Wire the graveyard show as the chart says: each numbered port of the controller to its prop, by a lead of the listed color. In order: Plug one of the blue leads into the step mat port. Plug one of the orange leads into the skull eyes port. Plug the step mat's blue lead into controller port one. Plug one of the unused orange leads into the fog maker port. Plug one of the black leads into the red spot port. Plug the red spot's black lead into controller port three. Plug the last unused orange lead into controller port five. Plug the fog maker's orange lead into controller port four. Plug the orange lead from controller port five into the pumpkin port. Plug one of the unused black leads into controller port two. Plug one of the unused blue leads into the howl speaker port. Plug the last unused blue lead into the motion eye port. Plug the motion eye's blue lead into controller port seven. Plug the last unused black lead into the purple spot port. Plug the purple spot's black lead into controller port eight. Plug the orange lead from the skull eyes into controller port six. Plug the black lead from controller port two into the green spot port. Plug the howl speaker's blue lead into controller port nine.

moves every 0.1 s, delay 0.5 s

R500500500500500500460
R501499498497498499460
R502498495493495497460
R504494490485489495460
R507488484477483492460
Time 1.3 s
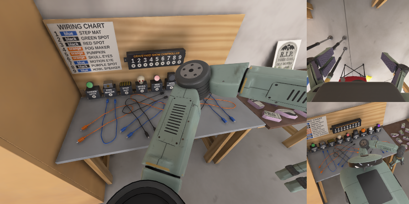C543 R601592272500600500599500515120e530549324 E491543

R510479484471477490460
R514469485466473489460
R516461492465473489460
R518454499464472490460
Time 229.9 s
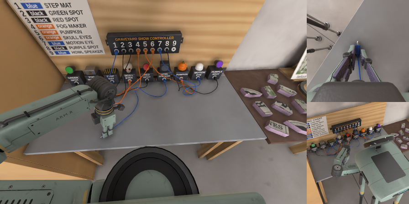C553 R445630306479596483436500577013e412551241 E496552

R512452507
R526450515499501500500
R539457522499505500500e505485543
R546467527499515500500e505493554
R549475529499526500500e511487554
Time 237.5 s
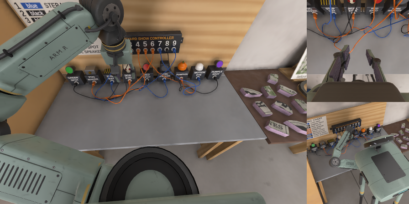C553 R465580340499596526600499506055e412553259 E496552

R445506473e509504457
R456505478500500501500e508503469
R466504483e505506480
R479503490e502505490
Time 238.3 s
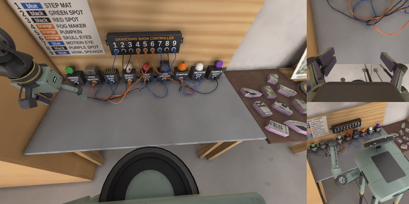C553 R418585316499597526600499506120e414563218 E496552

hold
hold
hold
hold
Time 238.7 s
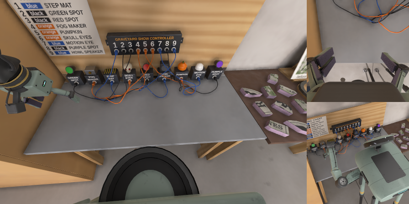C553 R415586315499597526600500506120e415564217 E496552

hold
hold
hold
hold
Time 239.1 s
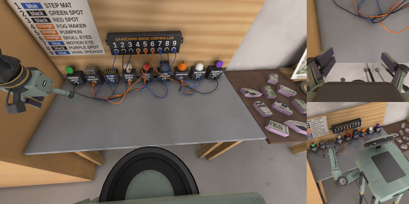C553 R415586315499597526600500506120e415563217 E496552

hold
hold
hold
hold
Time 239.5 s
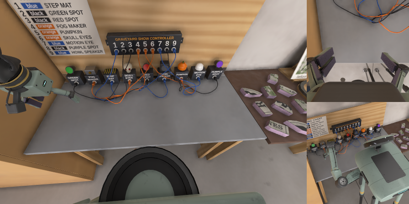C553 R415586315499597526600500506120e415563217 E496552

done
